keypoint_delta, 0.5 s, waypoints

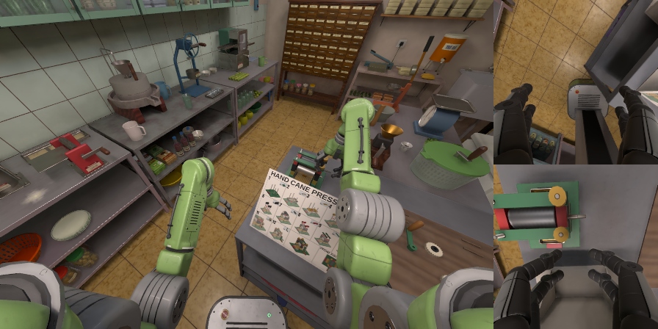R 334 505 455, 0 100 0, 84 1 -55, 39, tips 19 -28 147, 18 27 146, -18 28 147, -18 -28 146. L -144 620 322, 0 100 0, 100 0 -1, 126, tips 18 74 147, 18 -74 147, -18 -74 147, -18 74 147. Base. Camera 708, 0 72 69, 100 0 0

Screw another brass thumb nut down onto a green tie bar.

R558531447496501503504501498t500500500i500500500m500500500r500500500 L501500500 B500500500
